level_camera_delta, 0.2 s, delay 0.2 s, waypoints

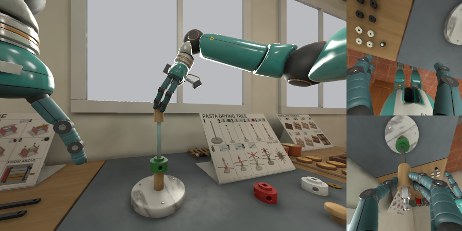R -39 -29 374, -46 89 -2, -2 -3 -100, 21, tips 0 -19 145, 12 17 146, -12 21 146. L -212 63 144, 1 100 0, 86 0 51, 126, tips 0 75 145, 12 -74 147, -12 -74 147. Base. Head -31 0. Camera 255, 0 0 100, 100 0 0

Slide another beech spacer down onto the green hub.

R500610498500500501485t500514495i500490496m500487496 L501500501501500501500 B500500500
